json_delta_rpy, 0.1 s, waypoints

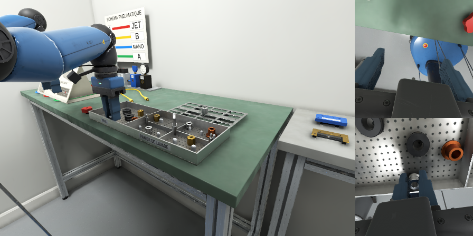R 406 -1 31, 0 0 -100, 10 -100 0, 19. L 342 296 99, 0 0 -100, 0 -100 0, 94. Base. Camera 131 -497 224, 72 60 -36, 64 -77 -2

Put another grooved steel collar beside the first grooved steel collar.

{"right": {"position": {"x": 0.2, "y": -3.0, "z": 23.7}, "rotation": {"roll": 0.5, "pitch": 0.1, "yaw": 0.0}, "grip": 0.00}, "left": {"position": {"x": -1.0, "y": -0.6, "z": -0.2}, "rotation": {"roll": -0.1, "pitch": 0.1, "yaw": 0.0}}, "base": {"forward": 0.5, "left": 0.0, "turn_left": 0.0}}
